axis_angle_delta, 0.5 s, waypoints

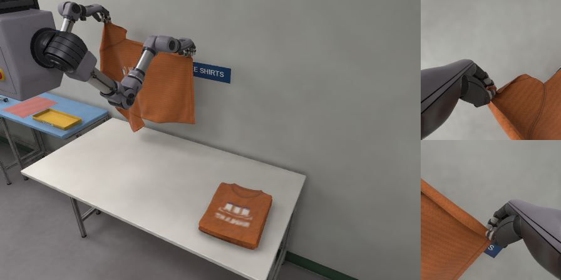R 734 -240 1441, 58 -1 -82, 82 0 58, 0, tips 16 45 122, 22 60 125, 5 59 125, -11 54 121, -30 55 109. L 731 277 1552, 64 -11 -76, -71 29 -64, 0, tips 16 -49 120, 21 -58 126, 5 -59 126, -11 -52 121, -29 -53 109. Base. Camera -598 -1054 1900, 76 38 -53, 46 -89 2

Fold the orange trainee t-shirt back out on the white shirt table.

right position: 0.9 4.0 3.4; rotation: 0.07 -1.00 0.00 1.7; thumb: 0.3 2.1 -1.1; index: -0.1 -1.7 -0.7; middle: 0.0 -0.8 -0.4; ring: 0.0 0.0 0.0; little: 0.0 0.0 0.0
left position: 0.7 4.3 -1.3; rotation: 0.77 0.17 -0.62 10.9; thumb: 0.3 -1.8 -1.0; index: -0.2 1.8 -0.8; middle: 0.0 0.9 -0.4; ring: 0.0 0.0 0.0; little: 0.0 0.0 0.0
base: 0.0 0.0 0.0
